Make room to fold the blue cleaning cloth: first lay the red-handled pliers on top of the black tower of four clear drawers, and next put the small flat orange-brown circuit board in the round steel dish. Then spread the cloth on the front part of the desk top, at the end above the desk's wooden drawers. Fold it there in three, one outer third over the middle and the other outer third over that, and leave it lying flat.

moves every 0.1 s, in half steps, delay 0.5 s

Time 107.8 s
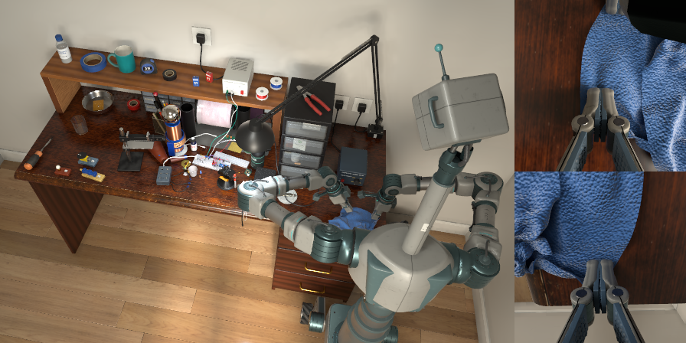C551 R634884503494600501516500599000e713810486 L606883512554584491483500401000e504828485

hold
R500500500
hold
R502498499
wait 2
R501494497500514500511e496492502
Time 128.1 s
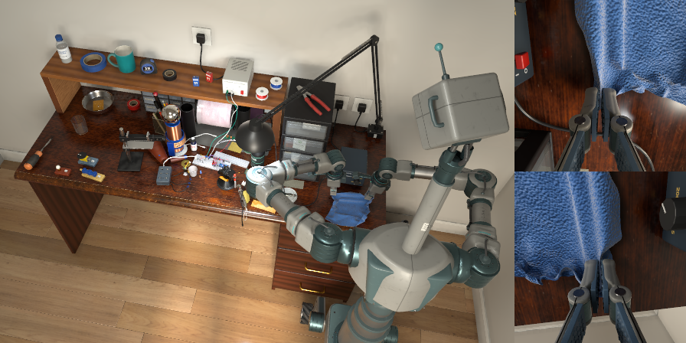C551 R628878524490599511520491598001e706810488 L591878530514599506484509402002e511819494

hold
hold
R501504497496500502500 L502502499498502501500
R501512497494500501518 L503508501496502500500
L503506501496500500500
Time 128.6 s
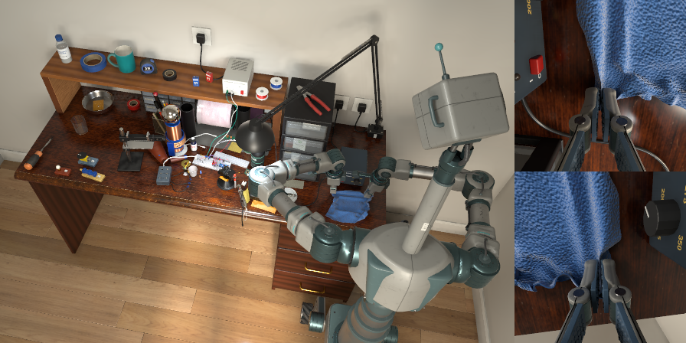C551 R629881529490599513520489597001e705811489 L592881535513599508484510402002e513820496

R502500499498500501500 L502500499
R501496497
R501494497
R503480496496500497500e491484504
R506462493495500494509
R505454482493500490500
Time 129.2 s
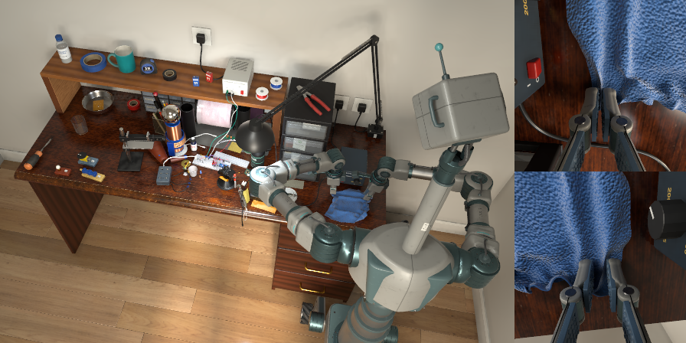C551 R629883529490599510520492598020e705813489 L592883535514599505484507402002e514821496

R504454467491498486530
R506454446491498482500
R506452429492498479534
R506452424494498478500
R506456429492498479520e483462501
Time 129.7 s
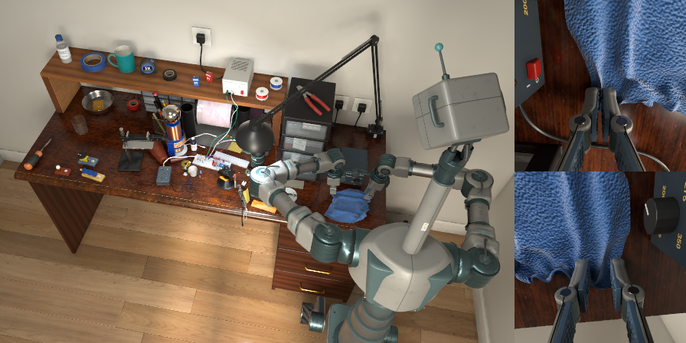C551 R629879529492599507520495598021e704809489 L592883535513599505484507402002e514821496

R504464443492498484500
R503474459495498489500
R503486479497498495500
R503494492
hold
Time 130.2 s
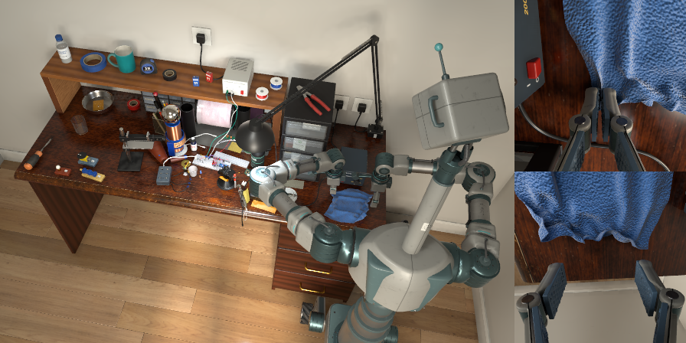C551 R630868516506600501518498598067e701800490 L592883535514599505484507402002e514821496

R501498497
hold
hold
hold
R500498496
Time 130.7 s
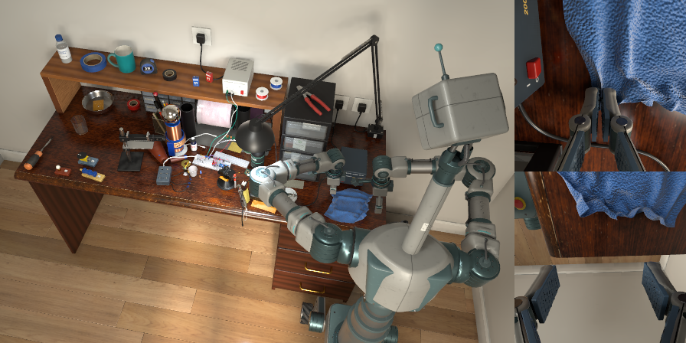C551 R631861505517599498516499599079e699795490 L592883535514599505484507402002e514821496

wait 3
R484508499503516505479
R462522498506530513460
R451528499507536514460
R449530500508538516460 L501498497
R449530500507540519466
R453530498507538519477e486526504
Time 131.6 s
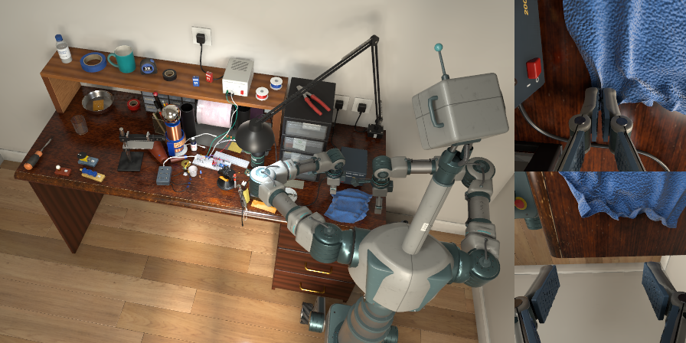C551 R631861505517599497516500599079e699795490 L592883535514599505484507402002e514821496

R462532498507528514500e482522504
R475536499504518509500 L501498497
R490536498
R499534498501502502500
R506530495
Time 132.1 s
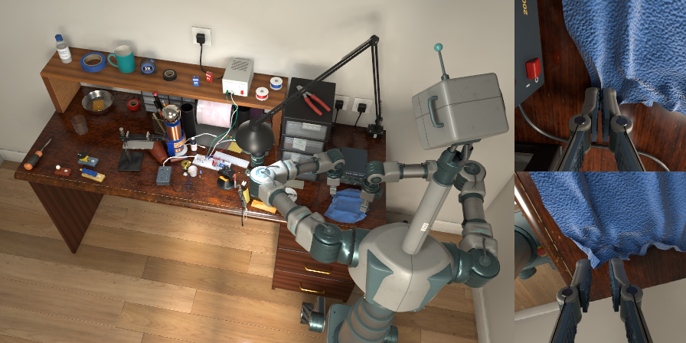C551 R618870505503600500548499588010e694802492 L592883535514599505484507402002e514821496

R510522489 L501498497
R518510482
R524502480
R527498478
R525496479
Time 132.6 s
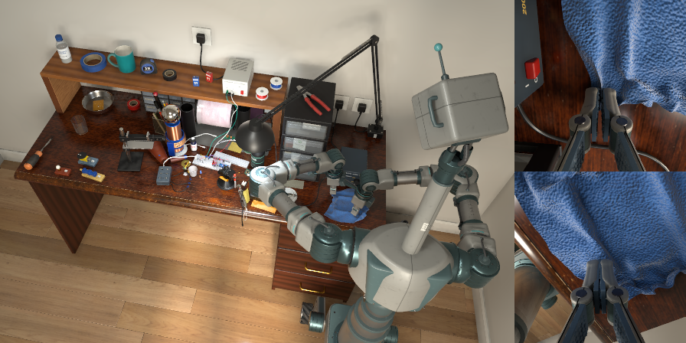C551 R612880505496600503561500579000e691808492 L592883535514599505484507402002e514821496

R525496479
R525498479 L501500497
R525498479
R524498480e520494495
R515498489
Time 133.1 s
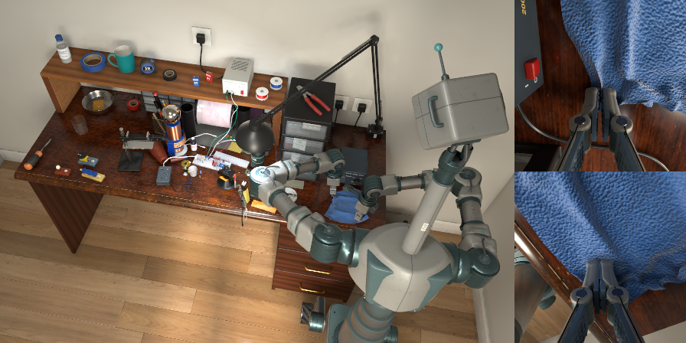C551 R617884501496600503561500579000e696810491 L592883535514599505484507402002e514821496

hold
hold
R512496497500496500500
R522496496500490500500
R526498499500488500500
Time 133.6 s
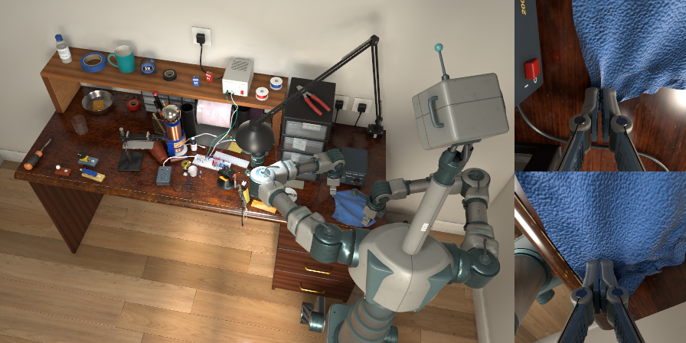C551 R623883496496600503561500579000e702809490 L592883535513599505484507402002e514821496

R526498499500488500500
R526498499500488500500
R523498498500488500500 L500500500501500502500
R514496498
hold
